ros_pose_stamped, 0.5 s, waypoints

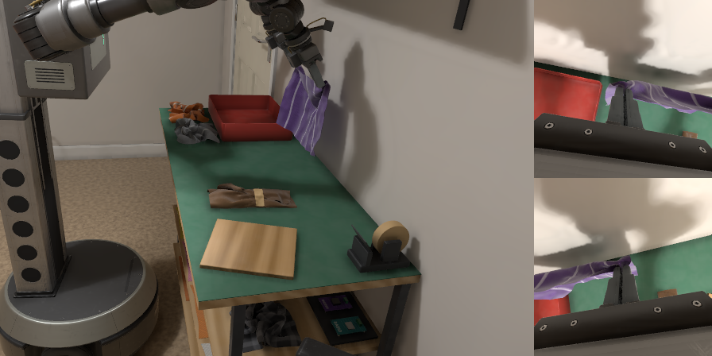R 755 -187 300, 54 7 -84, 12 -99 0, 2. L 726 52 300, 54 7 -84, 12 -99 0, 2. Base. Camera 421 -1403 608, 15 88 -44, 99 -13 8
right_pose: {position: {x: 0.7551, y: -0.1866, z: 0.3003}, orientation: {x: -0.957, y: -0.057, z: -0.283, w: 0.017}}
right_gripper: {position: 0.0020}
left_pose: {position: {x: 0.7264, y: 0.0524, z: 0.3004}, orientation: {x: -0.957, y: -0.058, z: -0.282, w: 0.020}}
left_gripper: {position: 0.0020}
base: {forward: 0.0000, left: 0.0000, turn_left: 0.000}

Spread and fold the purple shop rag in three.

right_pose: {position: {x: 0.7550, y: -0.1866, z: 0.2998}, orientation: {x: -0.957, y: -0.058, z: -0.283, w: 0.017}}
right_gripper: {position: 0.0000}
left_pose: {position: {x: 0.7266, y: 0.0525, z: 0.3002}, orientation: {x: -0.957, y: -0.058, z: -0.282, w: 0.020}}
left_gripper: {position: 0.0000}
